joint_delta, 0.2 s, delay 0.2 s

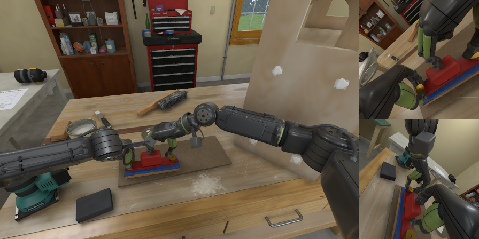R joints 78 38 -83 90 103 -43 -29, 532 -36 101, 9 23 -97, 31 92 25, 40, tips 15 19 125, 24 74 125, 6 75 125, -10 40 66, -22 39 60. L joints 86 30 -97 102 49 -72 79, 535 72 61, -1 0 -100, -100 4 1, 18, tips 17 -33 124, 25 -65 125, 5 -66 125, -10 -40 60, -21 -40 54. Torso joints 422. Base. Head -12 36. Camera 108 -19 547, 79 -17 -59, -21 -98 0

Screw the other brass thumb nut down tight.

R500496492495496493505501t500500500i500500500m500501502r500500499l500500500 L512559489479625698165484t500473488i497516495m500513495r500499497l500499497 T499 B500500500
